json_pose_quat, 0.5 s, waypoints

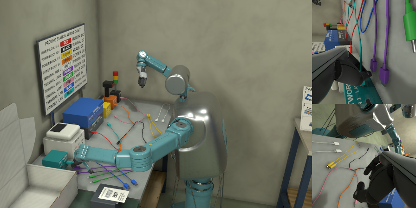R 491 -397 199, 23 12 -96, -50 87 -1, 12, tips 18 28 107, 17 66 108, 7 44 74. L 652 372 25, 69 0 -73, 1 100 1, 0, tips 23 -49 121, 16 -54 125, 7 -45 64. Base. Camera -12 1639 974, 17 -90 -40, -98 -20 4
{"right": {"position": [0.491, -0.397, 0.199], "rotation": [0.129, -0.258, 0.957, 0.030], "gripper": 0.012, "thumb": [0.018, 0.028, 0.107], "index": [0.017, 0.066, 0.108], "middle": [0.007, 0.044, 0.074]}, "left": {"position": [0.652, 0.372, 0.025], "rotation": [0.370, 0.006, 0.929, 0.004], "gripper": 0.000, "thumb": [0.023, -0.049, 0.121], "index": [0.016, -0.054, 0.125], "middle": [0.007, -0.045, 0.064]}, "base": [0.000, 0.000, 0.000]}

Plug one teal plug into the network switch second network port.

{"right": {"position": [0.491, -0.397, 0.198], "gripper": 0.013, "index": [0.017, 0.067, 0.107]}, "left": {"position": [0.668, 0.372, 0.034], "rotation": [0.373, 0.000, 0.928, 0.001], "gripper": 0.014, "thumb": [0.015, -0.027, 0.124], "index": [0.014, -0.070, 0.126], "middle": [0.007, -0.044, 0.074]}}
